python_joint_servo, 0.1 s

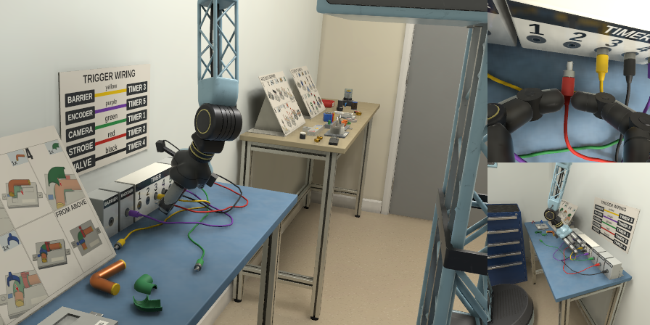R joints 34 82 8 114 1 -47 51, 584 -236 901, 50 -20 -84, -1 -97 23, 7, tips 0 -17 159, 30 126 156, 0 13 160, -30 125 157. Torso joints 916. Camera 48 921 1350, 28 -93 -25, -95 -30 6
arm.servo_j([0.592, 1.423, 0.137, 1.982, 0.017, -0.817, 0.892])
arm.gripper.move(0.007)
arm.move_thumb(0.000, -0.017, 0.159)
arm.move_index(0.030, 0.126, 0.156)
arm.move_middle(0.000, 0.013, 0.160)
arm.move_ring(-0.030, 0.125, 0.157)
torso.move(0.916)

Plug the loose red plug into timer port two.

arm.servo_j([0.590, 1.422, 0.138, 1.973, 0.021, -0.808, 0.891])
arm.gripper.move(0.000)
arm.move_thumb(0.000, -0.008, 0.153)
arm.move_index(0.030, 0.127, 0.156)
arm.move_middle(0.000, -0.001, 0.152)
arm.move_ring(-0.030, 0.127, 0.156)
